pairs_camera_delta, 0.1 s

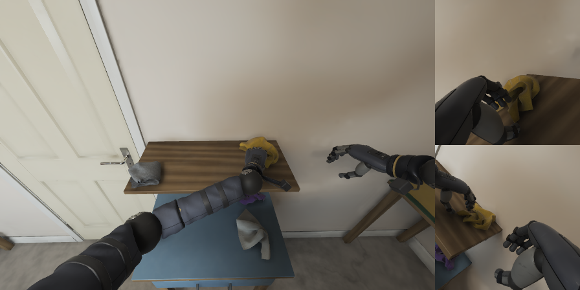R 399 74 561, -18 48 86, -39 -83 38, 40, tips 15 19 124, 21 74 125, 4 75 125, -12 75 121, -28 77 109. L 174 75 696, 19 31 93, -27 93 -26, 40, tips 15 -20 124, 21 -74 125, 4 -74 125, -12 -75 122, -28 -77 109. Base. Head 0 38. Camera 1638, 0 -79 -62

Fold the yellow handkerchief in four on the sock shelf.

R: position x=+0 y=+0 z=+0 grip=+1 thumb thumb_x=+0 thumb_y=+0 thumb_z=+0 index index_x=+0 index_y=+0 index_z=+0 ring ring_x=+0 ring_y=+0 ring_z=+0 little little_x=+0 little_y=+0 little_z=+0 | L: position x=+2 y=-4 z=+5 rotation rx=-0.1 ry=+0.0 rz=+0.0 grip=+1 thumb thumb_x=+0 thumb_y=+0 thumb_z=+0 index index_x=+0 index_y=+0 index_z=+0 middle middle_x=+0 middle_y=+0 middle_z=+0 ring ring_x=+0 ring_y=+0 ring_z=+0 little little_x=+0 little_y=+0 little_z=+0 | base forward=+0 left=+0 turn_left=+0.0 | head pan=+0.1 tilt=-0.1
